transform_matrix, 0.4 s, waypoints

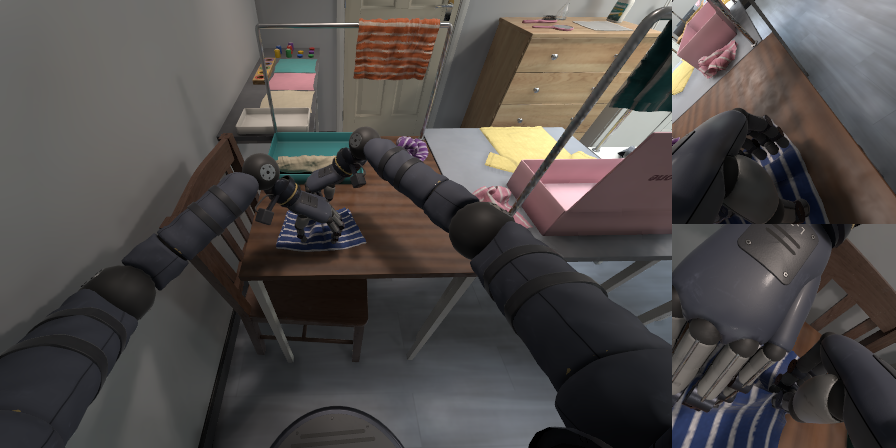R 648 -1 834, 0 1 -100, 7 100 1, 0, tips 13 43 125, 21 52 126, 2 51 126, -12 46 122, -27 49 109. L 546 9 831, 0 -1 -100, 7 100 -1, 60, tips 15 -10 125, 21 -84 125, 4 -85 125, -13 -85 121, -27 -87 109. Base. Head -4 48. Camera 129 -5 1346, 67 -5 -74, -7 -100 0
right matrix: -0.997 0.071 0.003 0.648 0.071 0.997 0.013 -0.001 -0.002 0.013 -1.000 0.834; gripper: 0.000; thumb: 0.013 0.043 0.125; index: 0.021 0.052 0.126; middle: 0.002 0.051 0.126; ring: -0.012 0.046 0.122; little: -0.027 0.049 0.109
left matrix: -0.998 0.065 -0.002 0.546 0.065 0.998 -0.012 0.009 0.001 -0.012 -1.000 0.831; gripper: 0.060; thumb: 0.015 -0.010 0.125; index: 0.021 -0.084 0.125; middle: 0.004 -0.085 0.125; ring: -0.013 -0.085 0.121; little: -0.027 -0.087 0.109
base: 0.000 0.000 0.000
head: -0.071 0.838

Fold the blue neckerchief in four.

right matrix: -0.997 0.072 0.002 0.648 0.072 0.997 0.014 -0.001 -0.001 0.014 -1.000 0.836; thumb: 0.021 0.085 0.100; index: 0.019 0.026 0.113; middle: 0.005 0.037 0.119
left matrix: -0.998 0.065 -0.003 0.546 0.065 0.998 -0.012 0.008 0.002 -0.013 -1.000 0.831; gripper: 0.062; thumb: 0.015 -0.008 0.125; index: 0.021 -0.086 0.125; middle: 0.004 -0.086 0.125; ring: -0.013 -0.086 0.121; little: -0.027 -0.089 0.109
